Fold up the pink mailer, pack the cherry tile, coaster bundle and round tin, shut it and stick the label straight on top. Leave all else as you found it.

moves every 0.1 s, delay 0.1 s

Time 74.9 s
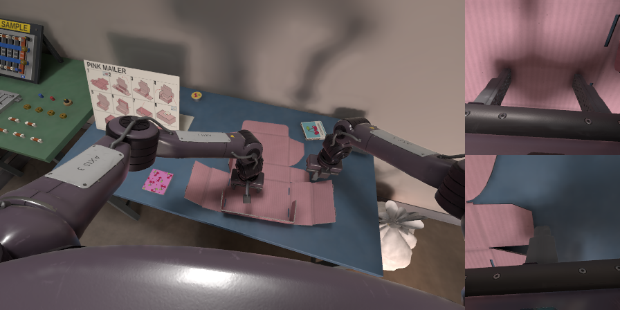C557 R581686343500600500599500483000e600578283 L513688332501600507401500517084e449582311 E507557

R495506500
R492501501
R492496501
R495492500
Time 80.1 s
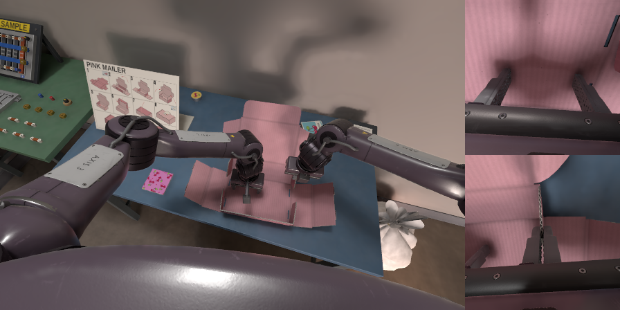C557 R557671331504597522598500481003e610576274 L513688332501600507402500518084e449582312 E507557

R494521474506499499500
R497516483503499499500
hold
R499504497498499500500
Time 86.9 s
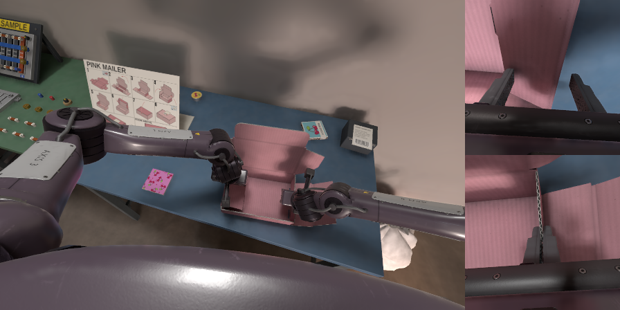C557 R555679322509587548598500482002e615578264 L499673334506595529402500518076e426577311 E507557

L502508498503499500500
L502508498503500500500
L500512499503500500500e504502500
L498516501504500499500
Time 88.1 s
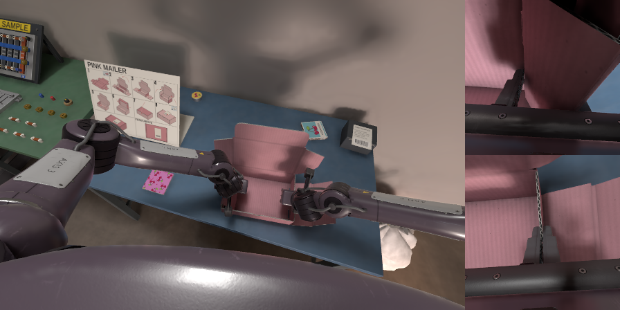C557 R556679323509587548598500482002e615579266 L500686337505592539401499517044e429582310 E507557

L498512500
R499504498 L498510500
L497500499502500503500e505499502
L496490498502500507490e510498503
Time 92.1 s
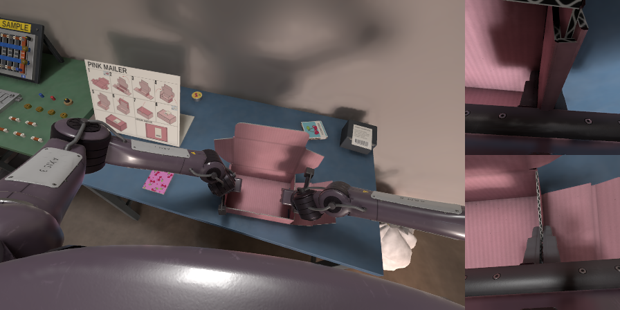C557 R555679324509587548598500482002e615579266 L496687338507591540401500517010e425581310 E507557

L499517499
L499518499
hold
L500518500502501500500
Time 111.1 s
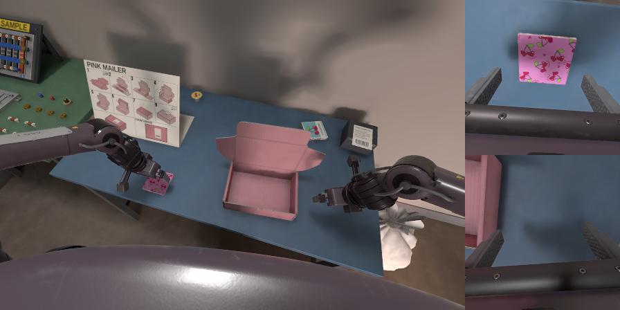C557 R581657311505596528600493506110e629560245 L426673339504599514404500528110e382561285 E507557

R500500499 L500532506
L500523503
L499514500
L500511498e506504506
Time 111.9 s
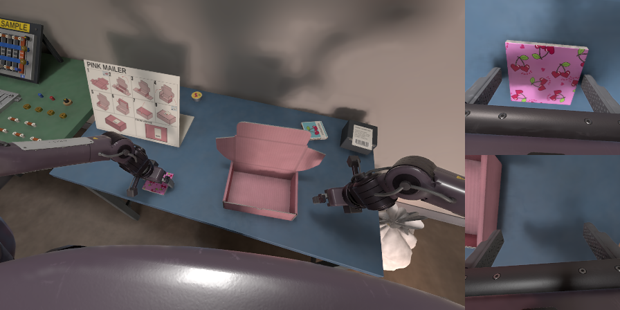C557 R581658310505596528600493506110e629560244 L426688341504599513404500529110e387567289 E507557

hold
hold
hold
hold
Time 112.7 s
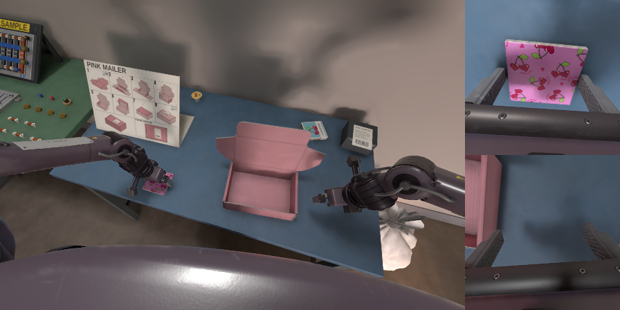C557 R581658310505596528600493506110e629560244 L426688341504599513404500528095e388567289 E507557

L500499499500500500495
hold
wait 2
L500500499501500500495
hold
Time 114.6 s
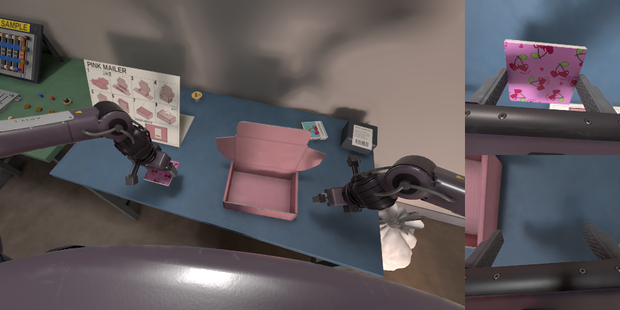C557 R581658311505596528600493506110e629560245 L444659337504599514403500526093e385558290 E507557

L555499491500499500500e530509532
L555499491500498500500
L554498491
L553499491500499499500
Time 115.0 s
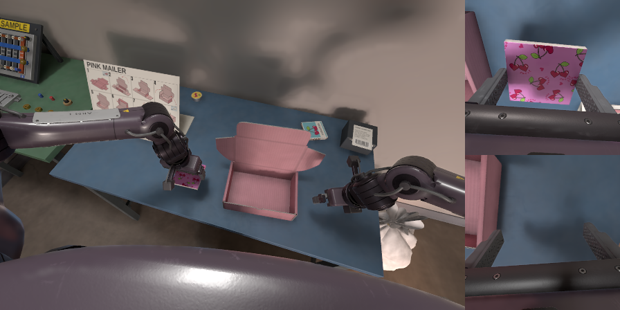C557 R581658310505596528600493506110e629560244 L468659333503599513403500524093e400563303 E507557

L553499492500498499500
L553499491e548508523
L554498492500499500500
L553498492501499500500
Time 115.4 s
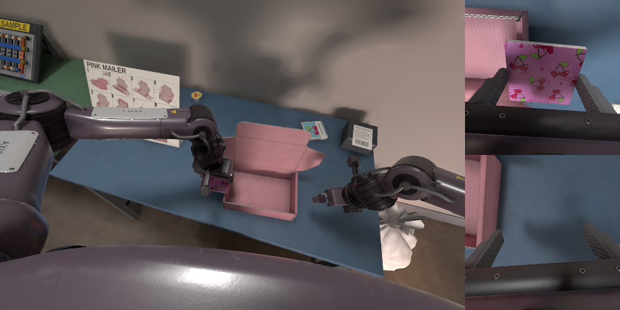C557 R581658310505596528600493506110e628560244 L495659329503599513402500521093e420567313 E507557

L553499491501498500500
L553499491
L552500492500499499500e554504503
L549505493500499499500e551503499
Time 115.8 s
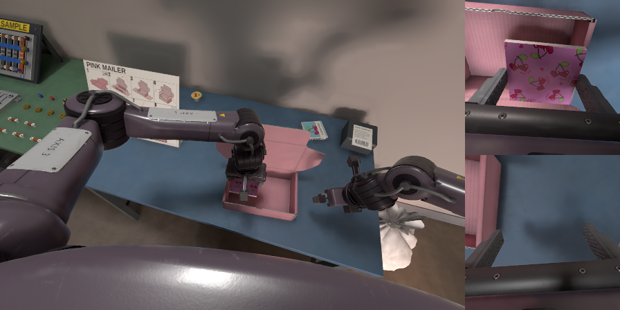C557 R581658310505596528600493506110e628560244 L516659326503599514402500519093e443570316 E507557

L534523498
L516542502
L504551504
L499550503
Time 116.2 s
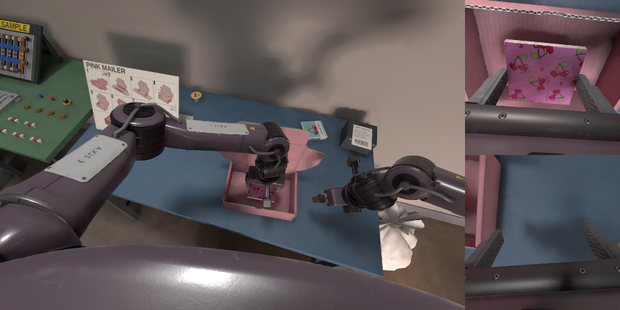C557 R580658310505596528600493506110e628560245 L526675326503599514402500519093e456578312 E507557

L497534501e511513492
L498516499
L498508500
L498508499500499500514
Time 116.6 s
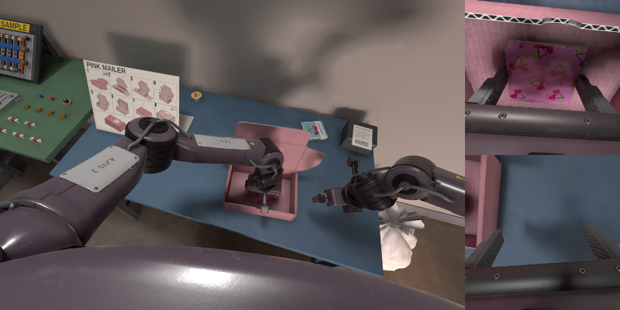C557 R580658310505596528600493506110e628560244 L526687327503599514402500519093e458582309 E507557

L498505499
L498501499500500500500
hold
hold
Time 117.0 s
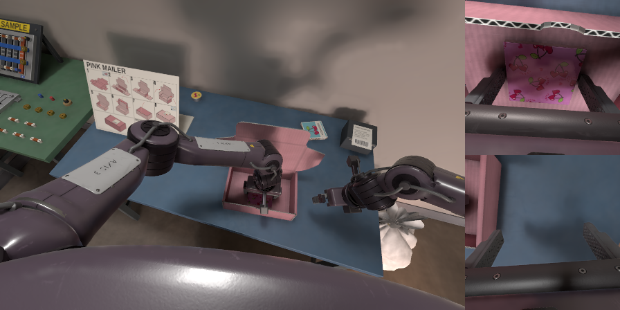C557 R580658310505596528600493506110e628560244 L526688327503599514402500518107e459583309 E507557

hold
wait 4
L498499500
hold
hold
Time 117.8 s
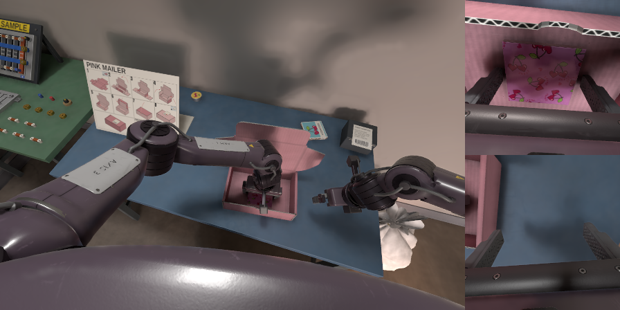C557 R580658310505596528600493506110e628560244 L526687327503599514402500518107e459583309 E507557

hold
L498478498
L498457497
L498450497e492478512
L496452496500500500495
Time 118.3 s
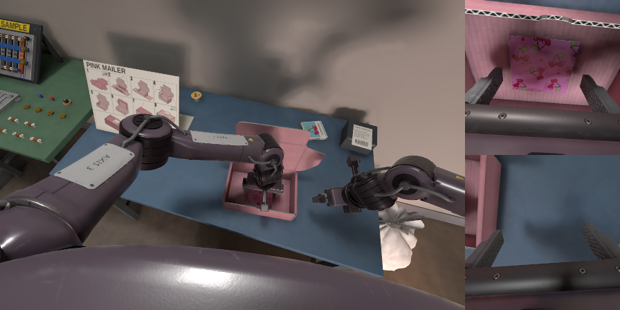C557 R580658310505596528600493506110e628560244 L526676326503599514402501518107e455577312 E507557

L487458494501501500500
R502499497501500500500 L475467490502501500500
R515499486506503502500 L464481487503502500500
R530498474512508504500 L456493485504503499495
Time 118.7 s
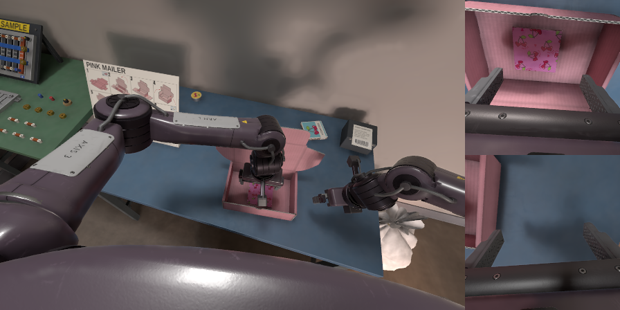C557 R583658308504595531600494504110e629557238 L516659322504598517402501520102e442571315 E507557

R539497468515510504500 L453498483505503499500e454495497
R537496470514509504500 L453498483505503499495
R523497483509505502500 L454499485504503499500
R508499496 L453500486504503499495
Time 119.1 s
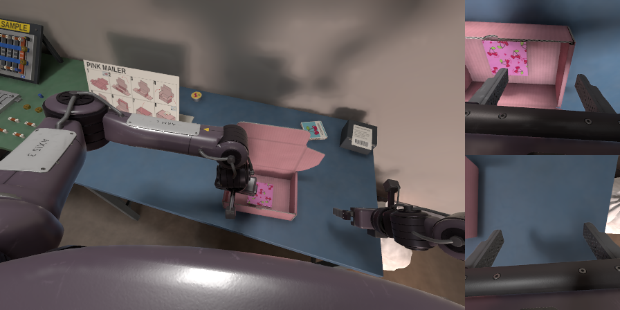C557 R597657298504588547600500491110e629545217 L499658317507597524403501525092e421569313 E507557

R500500501 L453500486504503499500e452492481
L453500485505503499495e451490476
L454499484505503499500e448489468
L458498484504502499500e450488463
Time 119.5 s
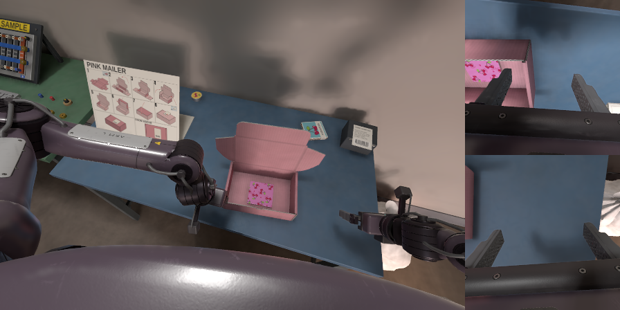C557 R598657297504588548600500491110e629545216 L478658310510595530404500529082e398565301 E507557

L474498490503501499500
hold
hold
L501500501500500500497
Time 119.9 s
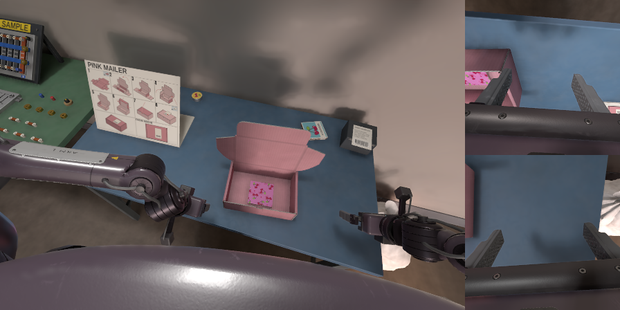C557 R599657298504588548600500491110e630545217 L470657308511594533405501531082e391563295 E507557

L499500499500500500497
hold
L499499498500500500497
hold
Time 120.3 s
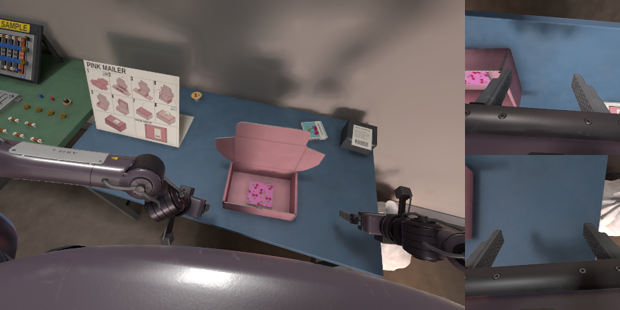C557 R598657297504588548600500491110e629545217 L469658308511594533405500531079e390563294 E507557

R499499500
R498499500
hold
L499500499
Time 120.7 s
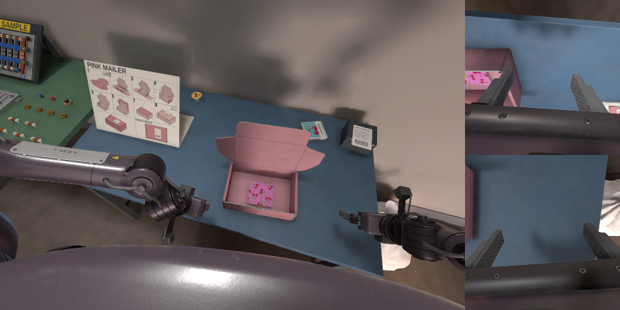C557 R598657297504588548600500491110e629545217 L469657308511594533405500531079e390563295 E507557

hold
hold
B503498503
B513492510
B526485520
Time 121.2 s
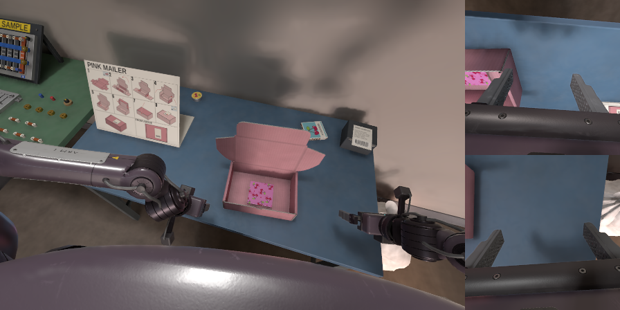C557 R598657298504588548600500491110e631545220 L470657308511594533405500531079e391563296 E507557

B536480528
B540477531
B539477530
B531482525
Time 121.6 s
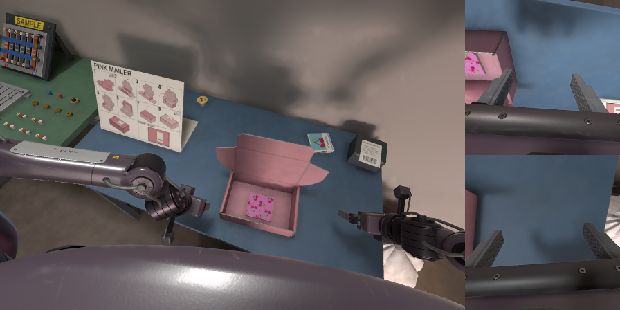C557 R598657297504588547600500491110e629545216 L469658308511594532405500531079e390563294 E507557

B519489516
hold
hold
R498497496
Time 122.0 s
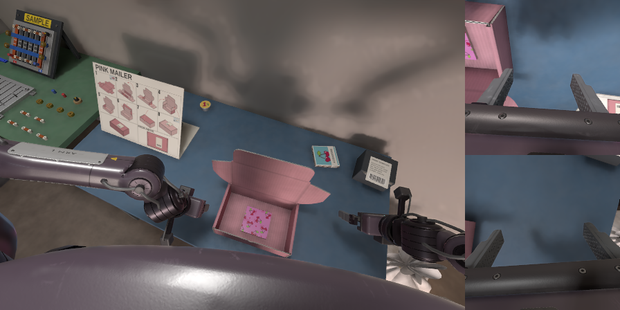C557 R597657296504588548600500491110e629545215 L469657307511594533405500530079e389563293 E507557

hold
L502501504
hold
hold
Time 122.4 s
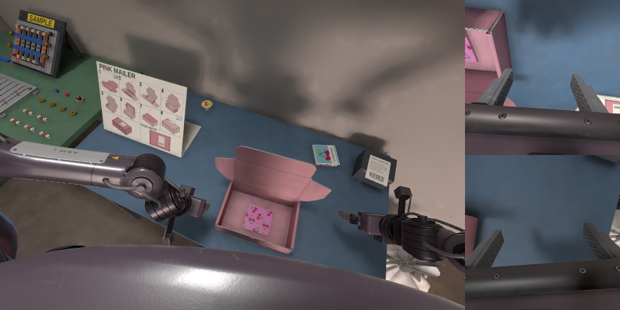C557 R598657298504588548600500491110e630545217 L469658308511594533405500531079e390563295 E507557

hold
hold
hold
R503500523
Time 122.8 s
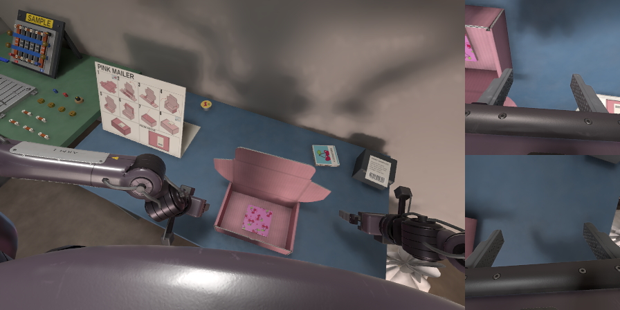C557 R598657297504588548600500491110e630545217 L469657308511594533405500531079e390563295 E507557

R507501546
R508502554
R508501553
R507500552499501500500
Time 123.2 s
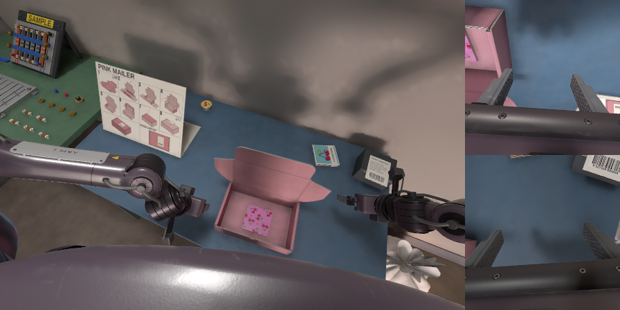C557 R601658316504588548600500491110e630554230 L469658308511594533405500531079e390563294 E507557

R506501550
R504505550
R501510550e488517545
R497516549
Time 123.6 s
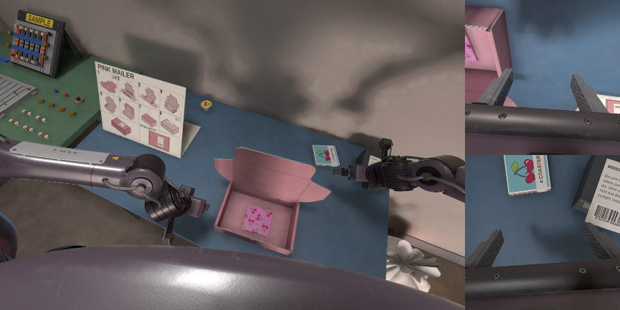C557 R604660339504588547600500490110e627562249 L469657308511594533405500531079e390563294 E507557

R494520548
R491525544
R490524539
R493514523
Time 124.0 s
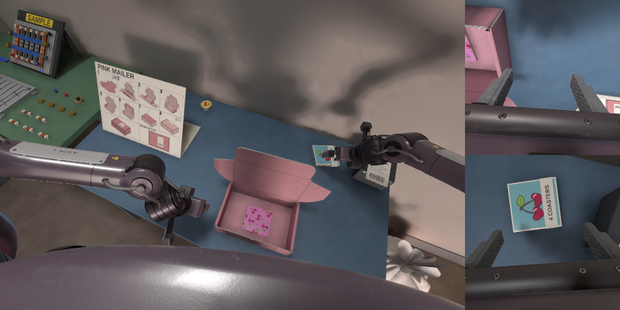C557 R601671362504588547600500490110e617572267 L469658307511594533405500531079e390563294 E507557

hold
R500499498
hold
R500503500
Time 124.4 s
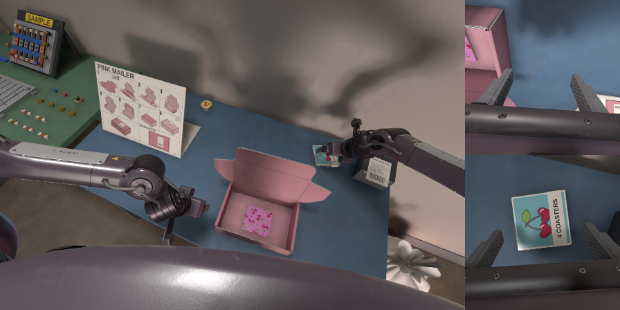C557 R600672365505588547600500490110e615573268 L469657307511594533405500531079e390563294 E507557

R500518512500497500500
R500533521500494500500
R499528515
R500517504
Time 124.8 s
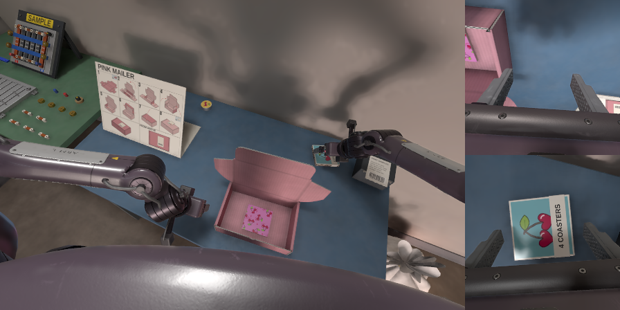C557 R601683371502588547600500496110e607579275 L469658307511594533405500531079e390563294 E507557

R501511498
R500509497e491504507
R500505498
R499500500500499500500
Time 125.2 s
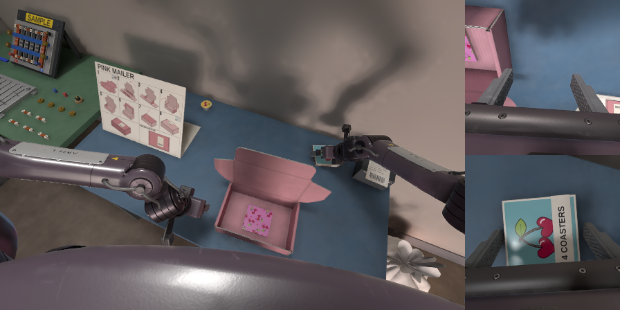C557 R601687371502588547600500496110e604581277 L469657307511594533405500531079e390563294 E507557

hold
R499499499500500500496
R500499499
hold
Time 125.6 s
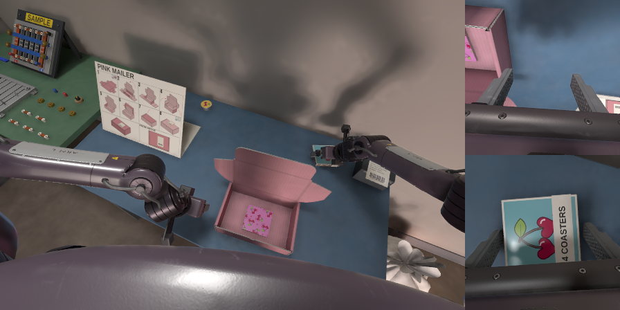C557 R601688371502588547600500496110e604581277 L469657307511594533405500531079e390563294 E507557

hold
R499499499500500499496
hold
R499499499501500500496
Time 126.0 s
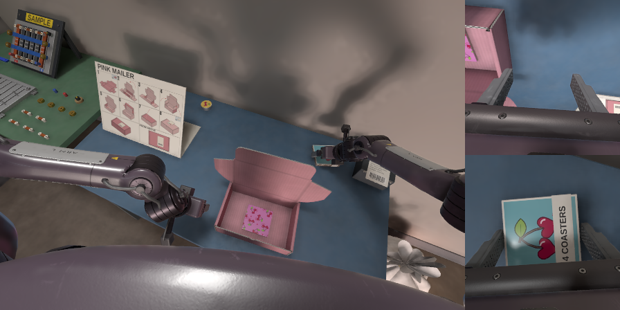C557 R601688371502588547600500496102e604581277 L469657307511594533405500531079e390563294 E507557

hold
R500499498500500500496
hold
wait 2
R500499499500500500506
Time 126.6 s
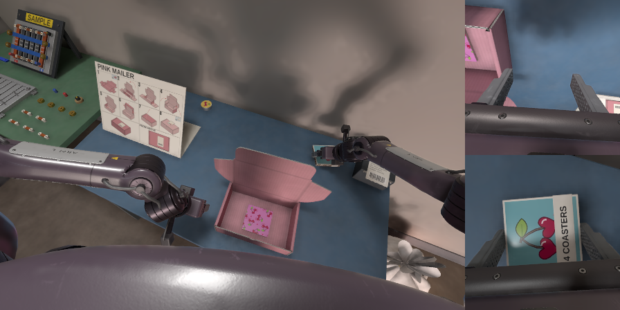C557 R601688371502588547600500496098e604581277 L469657307511594533405500531079e390563294 E507557

R500497499
R500491499
R500483497
R503473483
R506465468
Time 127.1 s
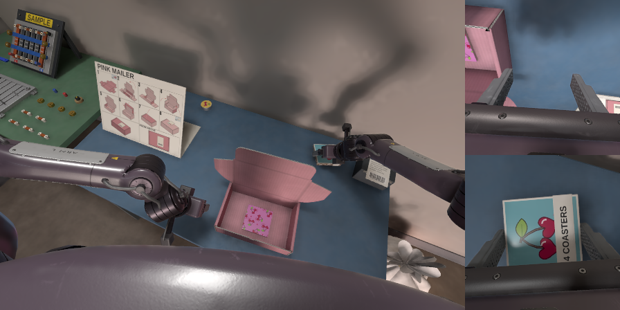C557 R601681368502588547600500496098e610577272 L469657307511594533405500531079e390563293 E507557

R508462460
R507463459
R505467459
R503472457e519477464
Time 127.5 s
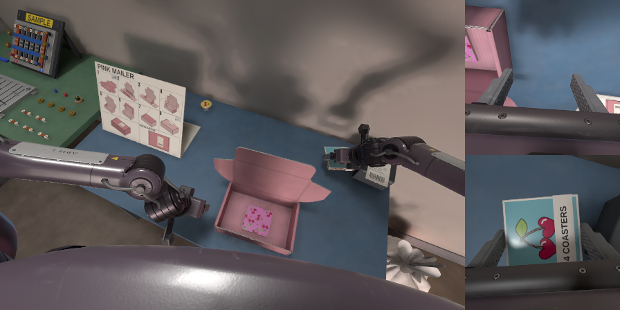C557 R604667353502588547600500496098e624566255 L469657307511594533405500531079e390563294 E507557

R499479453500501500500e515479464
R496486449
R493493447500502500500
R492498448
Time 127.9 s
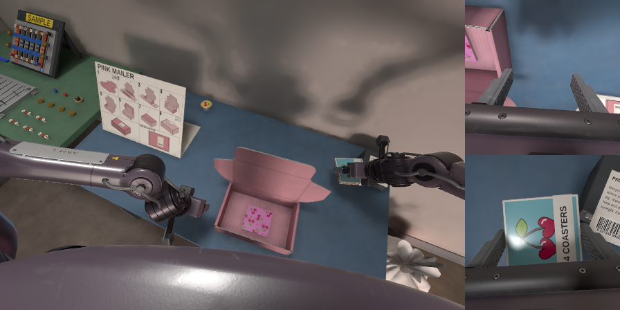C557 R604659332503588547600499495098e630557237 L469658307511594533405500531079e390563294 E507557

R491501448500502500500
R490501448499502501500
R489501448500502501500
R488501449500502500500
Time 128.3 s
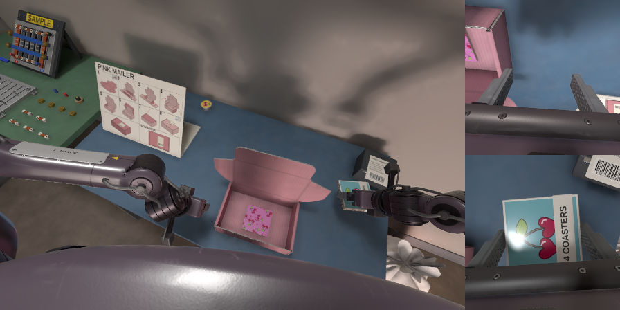C557 R600660309504588547600500491098e630550223 L469657308511594533405500531079e390563294 E507557

R483501451500502500500
R476501456500503500500
R465501468500504500500
R455500482500504500500
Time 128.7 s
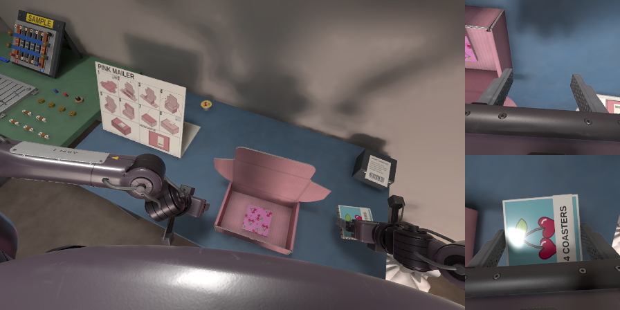C557 R591660289506588547599500487098e630546219 L469657308511594533405500531079e390563295 E507557

R450499496500504500500
R449499506500504500500
R449499512500503500500e495540541
R450499512500503500500e489540546
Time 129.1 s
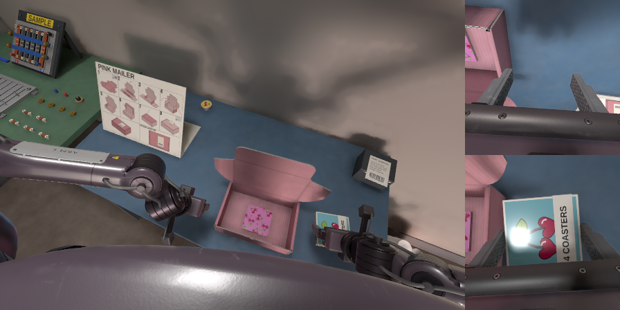C557 R569660288509588546598500481098e630562233 L469658308511594533405500531079e390563295 E507557

R454499511500503500500
R457499510500503500500
R459498509500503500500
R462499509501503500500
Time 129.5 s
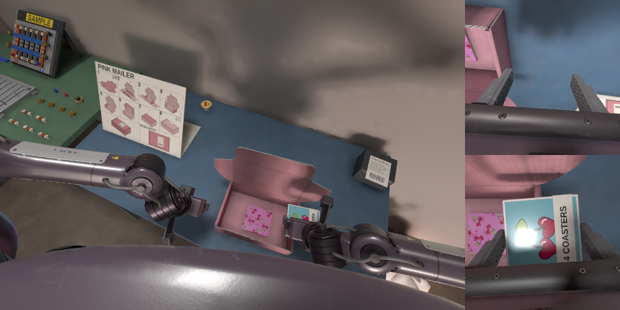C557 R547660294511588545597500476098e620584243 L469658307511594533405500531079e390563294 E507557

R463499509501503500500
R458498512500503500500e454553496
R454501511500504500500e449547505
R461514512500503500500e465524525
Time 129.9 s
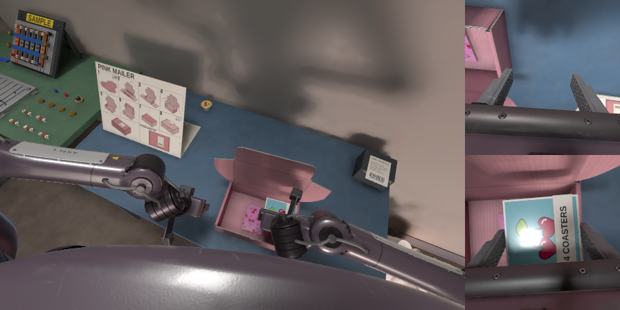C557 R528660300514588545595500470098e601606243 L469658308511594533405500531079e390563295 E507557

R475531510500502500500e482502539
R489544506e492488545
R499548502e495484542
R503535500e497489527
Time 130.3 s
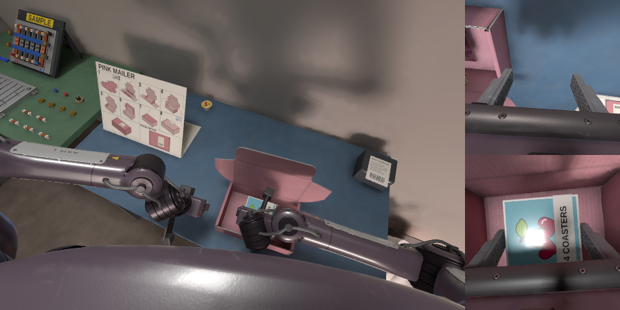C557 R522678303516588545595499468098e595603261 L470658307511594533405500531079e391563294 E507557

R503517499
R501509498
R501508498500500500512
hold
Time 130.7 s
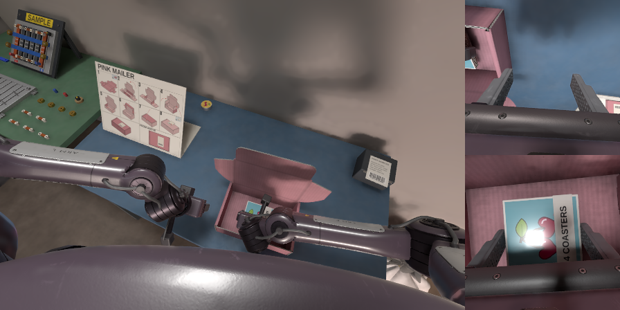C557 R522684303515588544595500468098e594602265 L470658307511594533405500531079e391563294 E507557

R501501499
hold
hold
hold
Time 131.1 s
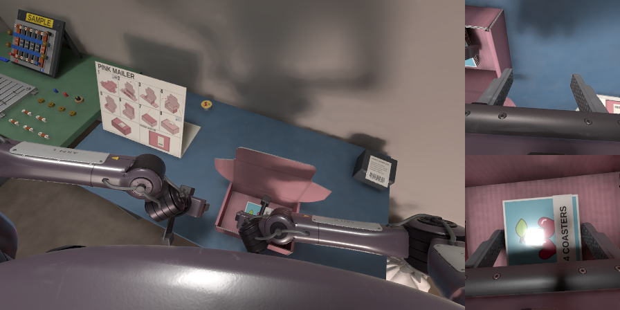C557 R522685303515588544595500468110e594602265 L470658308511594533405500531079e391563294 E507557

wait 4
R501500499
hold
hold
R500483499
R500465498500500500496
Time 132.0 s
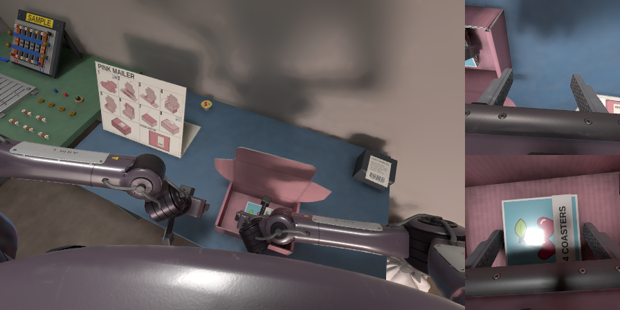C557 R522682303515588544595500468110e595602263 L470658307511594533405501531079e391563294 E507557

R499460495
R499460493
R498461490
R497465487
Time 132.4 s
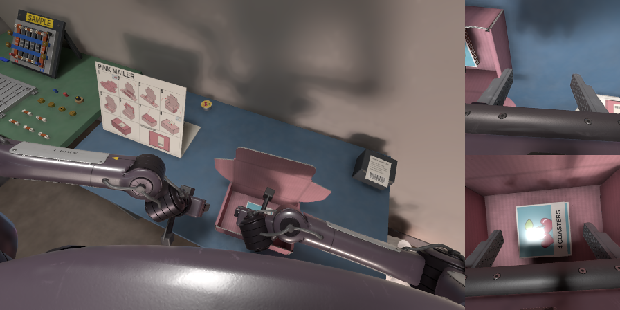C557 R521664300515589544595500468106e596609248 L470658308511594533405500531079e391563294 E507557

R498479490501500500496
hold
R501499500501500499496
hold
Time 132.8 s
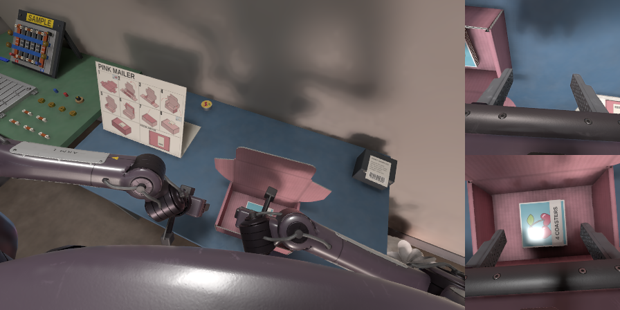C557 R521659298515588545595500468098e595610245 L470658308511594533405500531079e391563294 E507557

R500500499500500500496
hold
R500499498500500500496
hold
